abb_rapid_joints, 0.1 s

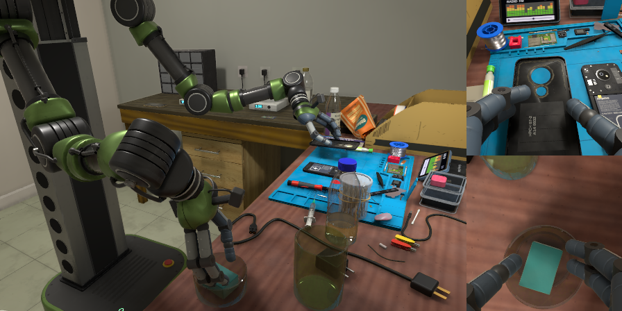R joints 17 34 72 42 -104 67, 706 -324 54, 35 -1 -94, 15 -99 7, 46, tips 0 -32 145, 12 31 147, -12 31 146. L joints 21 27 77 54 -87 41, 750 327 74, 77 -8 -63, -21 -97 -12, 45, tips 0 32 145, 12 -23 145, -12 -38 147. Torso joints 504. Camera 933 -690 420, -44 82 -37, 89 46 -4
T_ROB_R: MoveAbsJ [17.1,34.4,72.3,41.9,-103.8,67.4], vmax, fine, tool0;
T_ROB_R: g_MoveTo 46.2;
T_ROB_R: Set_thumb [0.0,-32.5,145.5];
T_ROB_R: Set_index [11.5,30.7,146.5];
T_ROB_R: Set_middle [-11.5,31.0,146.4];
T_ROB_L: MoveAbsJ [20.8,27.0,77.0,53.9,-87.4,40.7], vmax, fine, tool0;
T_ROB_L: g_MoveTo 45.2;
T_ROB_L: Set_thumb [0.0,31.9,144.9];
T_ROB_L: Set_index [11.5,-22.7,145.1];
T_ROB_L: Set_middle [-11.5,-38.1,146.9];
Set_torso [504.1];

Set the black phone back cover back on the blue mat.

T_ROB_R: MoveAbsJ [17.2,34.7,75.4,42.7,-106.0,69.5], vmax, fine, tool0;
T_ROB_R: g_MoveTo 47.1;
T_ROB_R: Set_thumb [0.0,-32.9,145.4];
T_ROB_R: Set_index [11.5,31.6,146.4];
T_ROB_R: Set_middle [-11.5,32.1,146.1];
T_ROB_L: MoveAbsJ [20.6,26.1,73.7,54.3,-84.9,36.8], vmax, fine, tool0;
T_ROB_L: g_MoveTo 30.5;
T_ROB_L: Set_thumb [0.0,26.9,143.9];
T_ROB_L: Set_index [11.5,-23.1,145.1];
T_ROB_L: Set_middle [-11.5,-28.1,145.7];
